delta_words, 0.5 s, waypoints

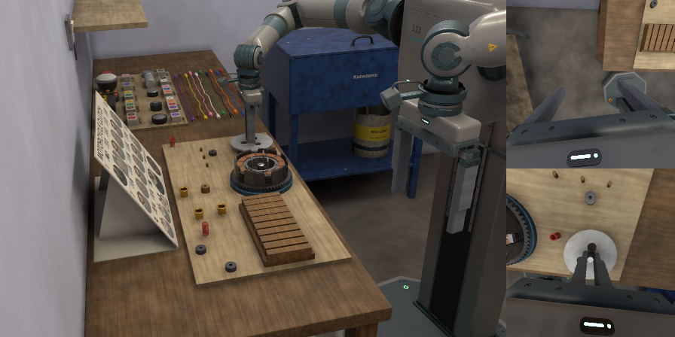R -22 705 1562, 0 100 0, -24 0 97, 15. L 275 472 767, 0 100 0, -41 0 91, 128. Base. Camera 1552, -1 46 89, 100 2 0

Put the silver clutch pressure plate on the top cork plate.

R up 80 near 50 tipaway 0 close 15 L near 1 tipaway 0 B500500500
